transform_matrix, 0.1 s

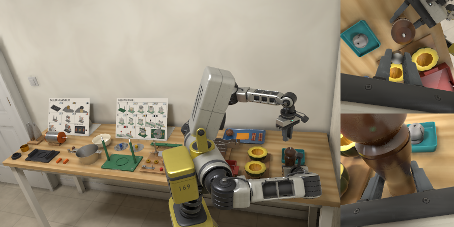R 512 136 70, 24 87 -42, 97 -26 0, 47. L 509 161 236, -1 0 -100, -96 -29 1, 21. Base. Camera -162 -960 1080, 9 89 -45, 97 -18 -16
right matrix: 0.114 0.965 0.236 0.512 0.409 -0.262 0.874 0.136 0.905 -0.003 -0.424 0.070; gripper: 0.047
left matrix: 0.287 -0.958 -0.010 0.509 -0.958 -0.287 0.001 0.161 -0.004 0.009 -1.000 0.236; gripper: 0.021
base: 0.000 0.000 0.000

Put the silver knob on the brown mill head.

right matrix: 0.114 0.965 0.237 0.512 0.410 -0.262 0.874 0.136 0.905 -0.002 -0.425 0.070; gripper: 0.037
left matrix: 0.312 -0.950 -0.002 0.513 -0.950 -0.312 -0.002 0.128 0.002 0.003 -1.000 0.230; gripper: 0.000
